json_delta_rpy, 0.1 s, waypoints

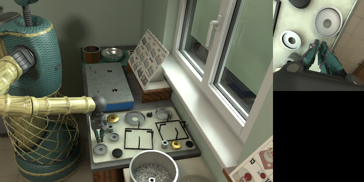R 621 -367 36, 0 0 -100, -88 -47 0, 8. Base. Camera 982 -1243 1006, -16 81 -57, 97 23 5

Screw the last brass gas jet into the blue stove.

{"arm": {"position": {"x": -1.4, "y": 16.9, "z": 46.1}, "rotation": {"roll": 0.1, "pitch": 0.0, "yaw": 4.9}, "grip": 0.05}, "base": {"forward": 0.3, "left": 0.0, "turn_left": 0.0}}
